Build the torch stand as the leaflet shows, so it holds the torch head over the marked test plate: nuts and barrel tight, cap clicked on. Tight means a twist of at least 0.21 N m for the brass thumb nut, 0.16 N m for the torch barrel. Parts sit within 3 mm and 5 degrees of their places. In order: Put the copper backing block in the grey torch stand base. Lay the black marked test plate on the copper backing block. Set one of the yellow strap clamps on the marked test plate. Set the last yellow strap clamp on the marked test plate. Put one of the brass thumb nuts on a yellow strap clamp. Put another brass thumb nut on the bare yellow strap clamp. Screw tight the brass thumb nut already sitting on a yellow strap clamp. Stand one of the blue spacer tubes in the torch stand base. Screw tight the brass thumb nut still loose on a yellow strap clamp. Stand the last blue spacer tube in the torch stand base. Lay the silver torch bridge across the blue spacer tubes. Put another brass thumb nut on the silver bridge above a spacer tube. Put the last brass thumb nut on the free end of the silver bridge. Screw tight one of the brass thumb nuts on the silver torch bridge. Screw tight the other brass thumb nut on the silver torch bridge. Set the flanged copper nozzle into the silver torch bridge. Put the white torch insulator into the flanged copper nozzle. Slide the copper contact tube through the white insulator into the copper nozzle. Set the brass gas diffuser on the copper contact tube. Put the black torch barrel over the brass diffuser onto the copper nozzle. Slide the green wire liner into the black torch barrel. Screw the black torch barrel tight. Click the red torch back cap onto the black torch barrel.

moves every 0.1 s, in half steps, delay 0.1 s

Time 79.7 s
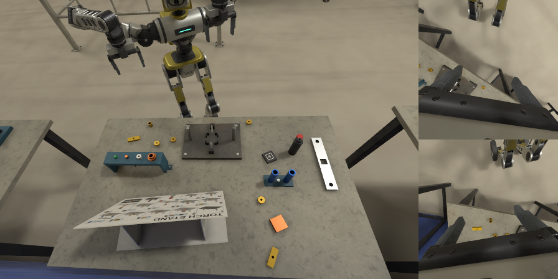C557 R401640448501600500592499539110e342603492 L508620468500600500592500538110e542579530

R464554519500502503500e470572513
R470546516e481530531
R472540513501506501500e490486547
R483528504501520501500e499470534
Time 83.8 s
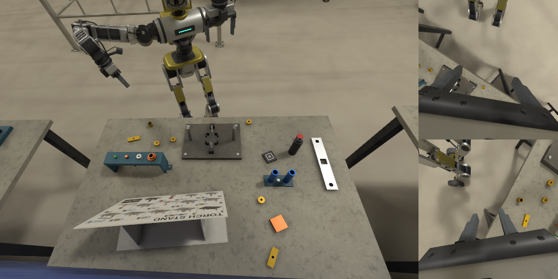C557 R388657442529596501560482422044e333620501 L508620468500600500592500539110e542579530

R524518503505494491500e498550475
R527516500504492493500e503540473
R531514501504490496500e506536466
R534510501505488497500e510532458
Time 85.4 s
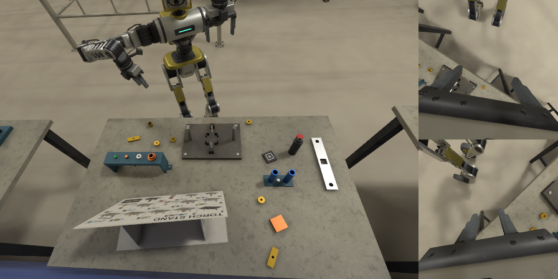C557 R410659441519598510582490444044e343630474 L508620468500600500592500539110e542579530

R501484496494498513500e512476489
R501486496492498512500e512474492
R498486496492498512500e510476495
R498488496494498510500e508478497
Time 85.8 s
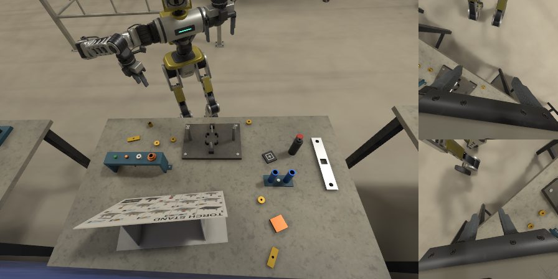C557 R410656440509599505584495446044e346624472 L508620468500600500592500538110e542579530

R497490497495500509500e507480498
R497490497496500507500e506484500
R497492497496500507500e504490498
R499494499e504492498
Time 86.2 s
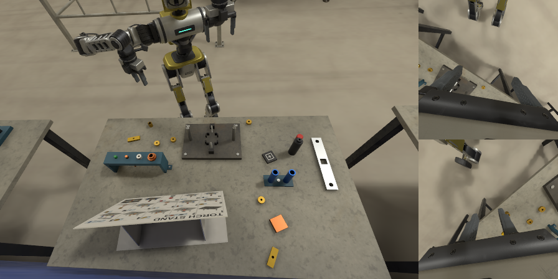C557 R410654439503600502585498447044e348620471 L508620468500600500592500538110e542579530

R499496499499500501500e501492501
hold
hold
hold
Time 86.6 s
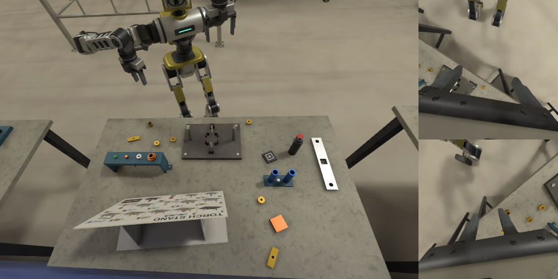C557 R409653439500600500585500447044e348618471 L508620468500600500592500538110e542579530

B505500505
B516500516
B531501531
R504502496 B544502544
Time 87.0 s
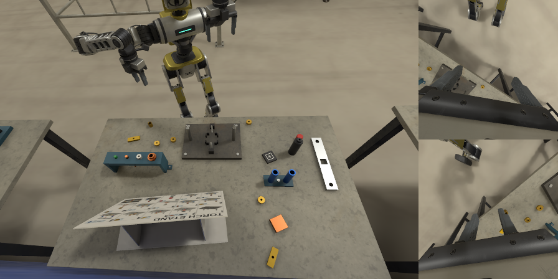C557 R412652436501600500586499448044e351618467 L510619468500600500592500540110e543579530

R505502497 L505502497 B554503553
R504500498 B559503559
B561503560
B558503558
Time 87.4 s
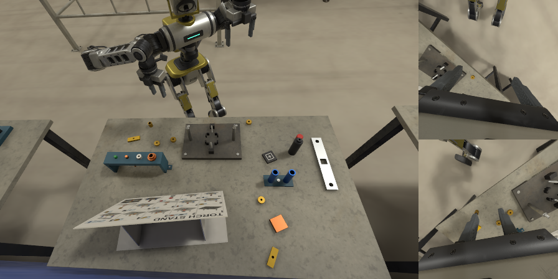C557 R436653416500600500592500460044e374618434 L529620459500600500586500552110e555579525

B551503552
B541502542
B529501529
B514500514
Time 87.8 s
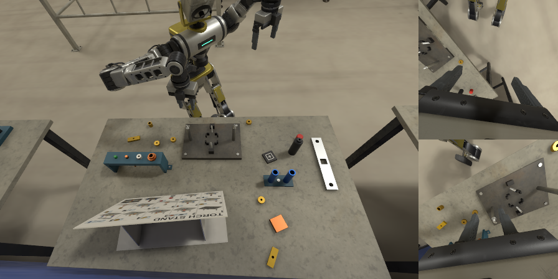C557 R473653392500600501597500477044e404618403 L557620452500600500575500566110e568579522

R495500503 L494498500 B507500499
R495498503 B513500484
B527499470
R502502494 B541498457
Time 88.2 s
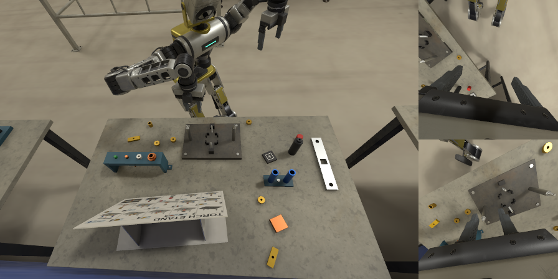C557 R477652389500600500598500478044e408618398 L560619450500600500574500567110e572579518

L502504494 B552497447
B559497439
R499502499 B563497435
B564496434
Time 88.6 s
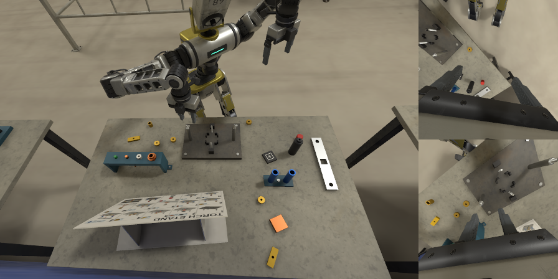C557 R471652373500600500593500463044e405619394 L563620420500600500584500555110e585579487

B561496437
B555497442
B546498450
B536499462
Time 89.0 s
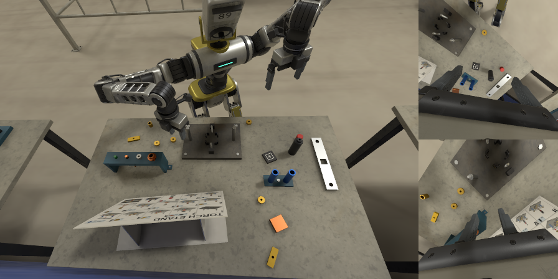C557 R461653356500600500584500446044e400619389 L561620384500600500593500538110e595579446

B523499475
R501498501 B510499488
R503498503499500501500 L500498506 B502500492
B500500483
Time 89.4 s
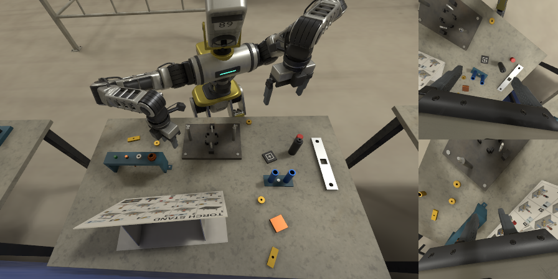C557 R456653349500600500579500439044e398619387 L557620368500600500595500530110e596579428

R500500500 B501500468
B502500453
L497500497 B503500442
R499500501 B503500434
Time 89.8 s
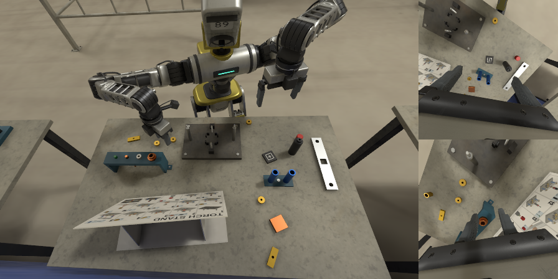C557 R447653354500600500574500433044e393618396 L550620365500600500598500522110e594579420

B503500429
R499500501 B503500426
L499500501 B504500426
B503500430
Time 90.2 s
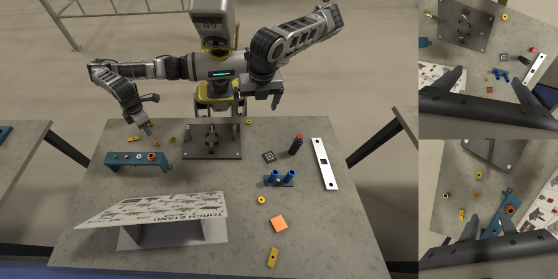C557 R430653365500600500561500421044e383619420 L533620357500600500600500504110e584579402

B503500436
B502500445
B502500456
L503500500 B501500469
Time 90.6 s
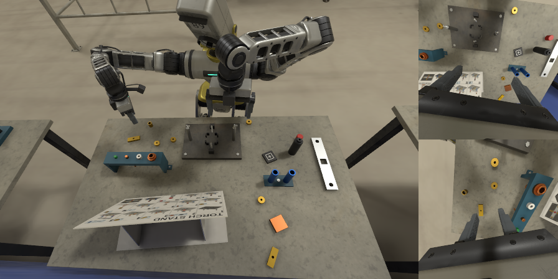C557 R413653381500600500543500410044e378619443 L512620353500600500599500483110e572579386

R501500499 B501500483
R503500497 L503500500
hold
hold
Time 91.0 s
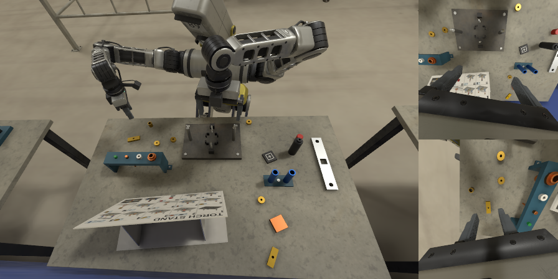C557 R408653388500600500536500407044e378618451 L504620353500600500597500476110e568579382

hold
hold
hold
R494504500500502500500 L508500491500492500500
R487512499500504500500 L516504479500480500462
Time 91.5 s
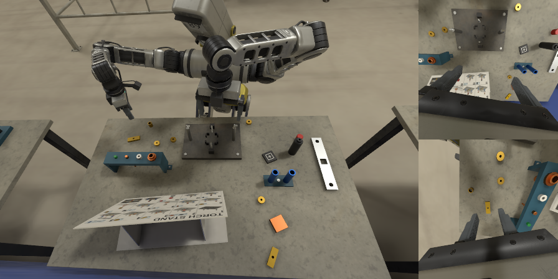C557 R408653388500600500536500407044e378618450 L504620352500600500597500476110e569579382

R476544497500508500500 L531528458500462500500
R466580496500510500500 L543554439500446500500
R457604497500512500500 L554570427500436500500e526520486
R453614496500514500500 L558576423500430500500e528528477
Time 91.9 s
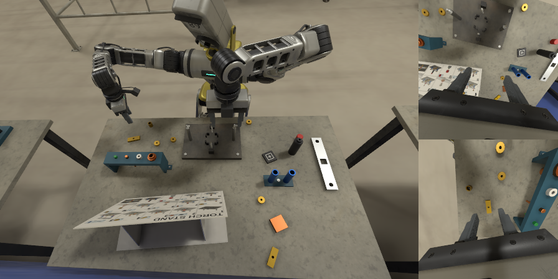C557 R404659388500600500532500405044e377623453 L509624346500600500600500496072e572582380

R454616497500514500500 L559580421500428500500e532546464
R460610497500512500500 L560582420500428500500e531558458
R474584499500508500500 L559580421499428499500e529562459
R487554499 L558580423499428499500e523562462
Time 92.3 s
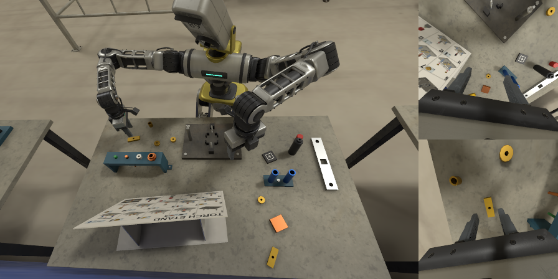C557 R394686387500600501522500402044e376631457 L523643327500600501585500552072e578591373

R496526499 L559580421499428501500e516558466
L560580420499428501500e509558468
R500500500 L559580421499428499500e501558469
L558582423499428499500
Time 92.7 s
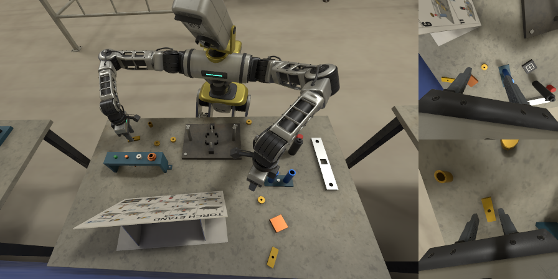C557 R392694387500600500520500402044e375632457 L536660310499600501546500589072e582604366

L556580421499428499500
L556578421499430499500e470568468
L551578430500436500500
L544576438499444501500
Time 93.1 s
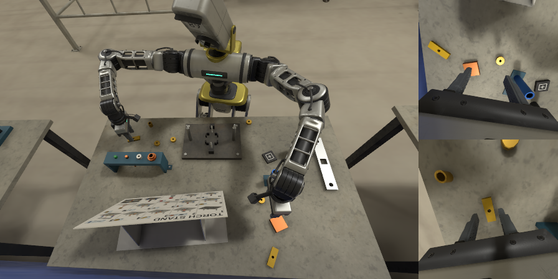C557 R392694387500600500521500402044e375632457 L546675296500600501501499600072e577617359

L528562456497462500500
L514548475499480499500
L504526490499492499500
hold
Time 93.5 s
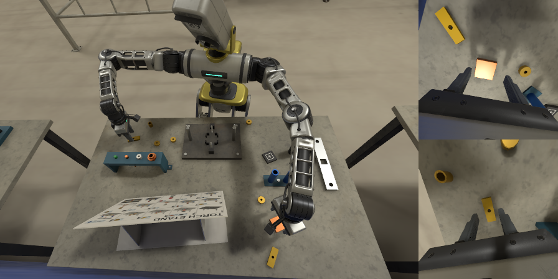C557 R392694387500600500520500402044e375632457 L555691284500600501465499594072e568630354

L499500499
hold
hold
hold
L503514497
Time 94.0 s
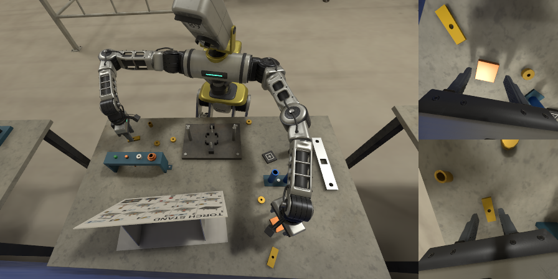C557 R392694387500600500520500402044e375632457 L555692284500600500464500593072e568631354

L504528496499502501500
L504534496
L503530497
L499520499
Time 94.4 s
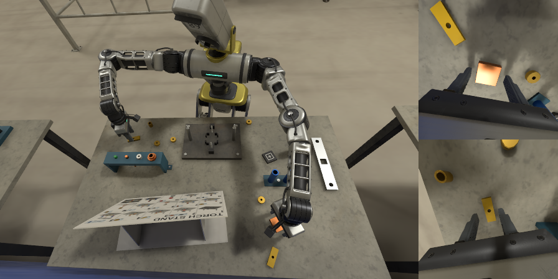C557 R392694387500600500521500402044e375632457 L556697283500600500465500594072e567634354

hold
L500502500
L500502500500500500460
L500500500501500499460
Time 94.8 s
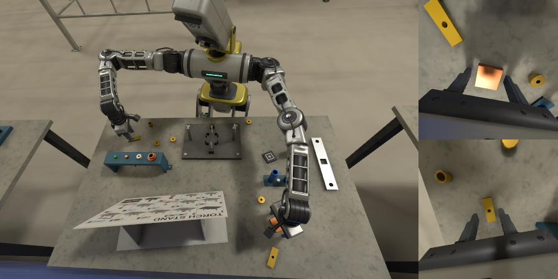C557 R392694387500600500521500402044e375632457 L556700283500600500465500594072e567635354

L500500500500500500460
L500500500500500500490
L500500500500500500490
L500500500500500500490
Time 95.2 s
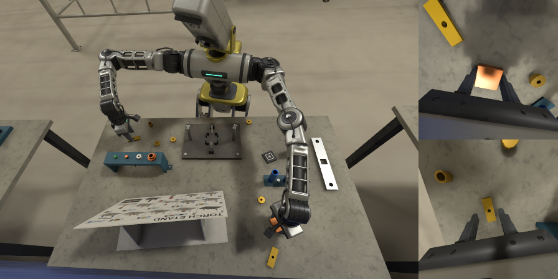C557 R392694387500600500521500402044e375632457 L556700283500600500465500594050e566636354

hold
hold
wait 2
L496486507500504500500
L490472515500510500500
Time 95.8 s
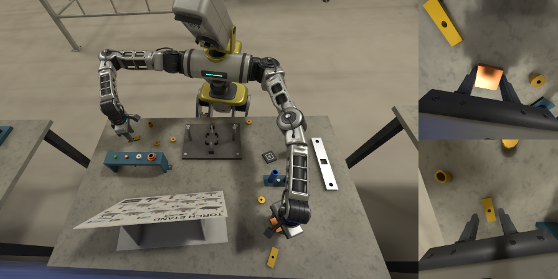C557 R392694387500600500520500402044e375632457 L556700283500600500465500594050e566636354

L478458534500520500500
L465454552500530500500
L456452568500540500500
L447452581500548500500
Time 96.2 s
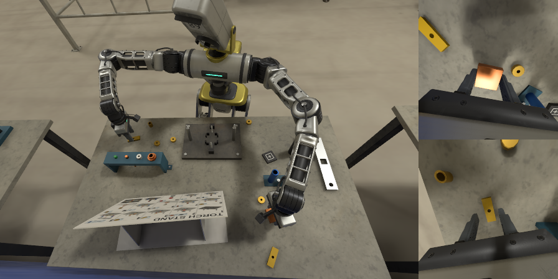C557 R392694387500600500520500402044e375632457 L550692291500600499482501598050e576626356

L439450590501554501500e540450527
L438448595503556500500e527450527
L438450595501556499500
L437454596500556500500
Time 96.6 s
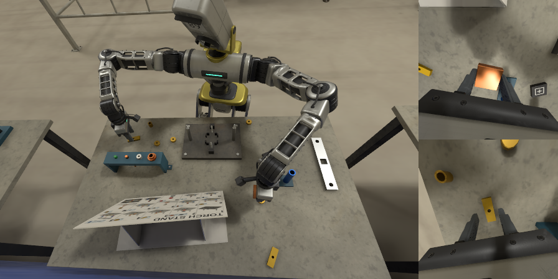C557 R392694387500600500520500402044e375632457 L538682311500600500521500598050e585615362

L435458598501558501500
L434462599503558500500
L432466598501560499500
L431470599500560500500e479474503
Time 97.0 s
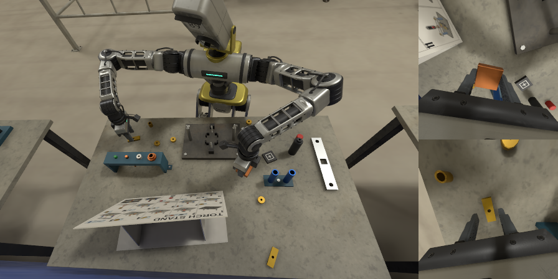C557 R392694387500600500520500402044e375632457 L524674331500600500560500580050e587609365

L433474601501560501500e470474500
L433478601501560501500e463476497
L431482602501560501500e451478494
L431486602500560500500
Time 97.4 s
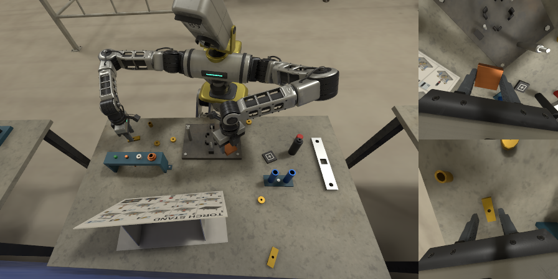C557 R392693387500600500521500402044e375632457 L510669353500600500588500547050e582604366

L434496599500560500500
L436512593501556499500
L447538576503546500500
L465572549501530501500e444520482
